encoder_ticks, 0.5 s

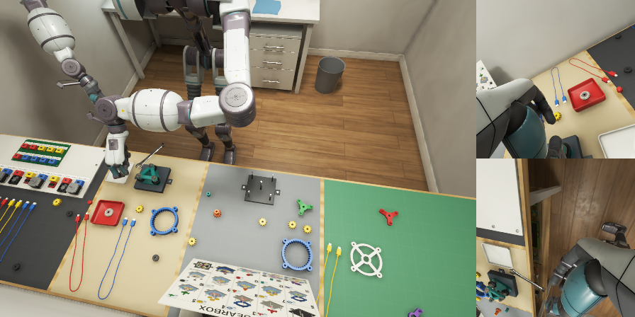R joints 49 104 -76 133 155 -16 74, 397 -317 132, 45 89 -5, -3 -4 -100, 22, tips 21 37 154, 30 79 154, 6 79 154. L joints 99 17 -92 105 39 -94 100, 678 -124 135, 1 0 -100, -98 -20 -1, 13, tips 24 -34 133, 26 -80 135, 9 -55 93. Torso joints 486. Base. Camera 1069 439 984, -51 -13 -85, -18 98 -4
2607,3236,1188,3564,3812,1861,2891,22,21,37,154,30,79,154,6,79,154,3171,2236,1002,3239,2491,975,3184,13,24,-34,133,26,-80,135,9,-55,93,486,0,0,2048

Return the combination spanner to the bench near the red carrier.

2606,3235,1190,3564,3812,1862,2892,23,21,37,154,30,80,154,6,79,154,3210,2187,938,3301,2679,728,3650,12,24,-35,134,26,-80,136,9,-55,92,486,0,0,2048
